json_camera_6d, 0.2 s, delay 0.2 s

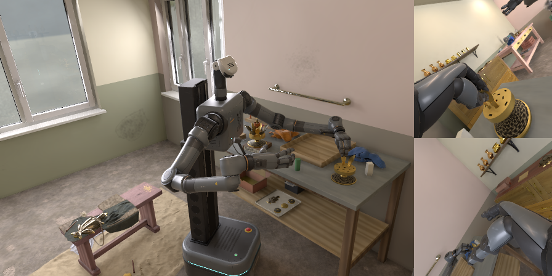R 285 48 1238, 60 -31 74, 80 21 -56, 96, tips 17 -10 123, 28 100 125, 6 105 125, -18 104 121. L 724 87 1656, 6 98 -20, 11 19 98, 0, tips 17 -39 122, 24 -54 124, 6 -53 124, -14 -42 56. Base. Camera 933, -7 -91 -41
{"right": {"position": [0.285, 0.048, 1.238], "rotation": [-0.021, -0.929, -0.371, 0.800, 0.207, -0.564], "gripper": 0.096, "thumb": [0.017, -0.010, 0.123], "index": [0.028, 0.100, 0.125], "middle": [0.006, 0.105, 0.125], "ring": [-0.018, 0.104, 0.121]}, "left": {"position": [0.724, 0.087, 1.656], "rotation": [-0.992, 0.085, 0.097, 0.111, 0.188, 0.976], "gripper": 0.000, "thumb": [0.017, -0.039, 0.122], "index": [0.024, -0.054, 0.124], "middle": [0.006, -0.053, 0.124], "ring": [-0.014, -0.042, 0.056]}, "base": [0.000, 0.000, 0.000]}

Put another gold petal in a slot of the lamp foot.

{"right": {"position": [0.285, 0.048, 1.238], "rotation": [-0.021, -0.929, -0.370, 0.799, 0.207, -0.564], "gripper": 0.096, "thumb": [0.017, -0.011, 0.122], "index": [0.029, 0.104, 0.124], "middle": [0.006, 0.105, 0.125], "ring": [-0.018, 0.105, 0.121]}, "left": {"position": [0.723, 0.089, 1.657], "rotation": [-0.992, 0.095, 0.087, 0.104, 0.190, 0.976], "gripper": 0.000, "thumb": [0.020, -0.062, 0.113], "index": [0.023, -0.041, 0.118], "middle": [0.006, -0.042, 0.118], "ring": [-0.013, -0.042, 0.057]}, "base": [0.000, 0.000, 0.000]}
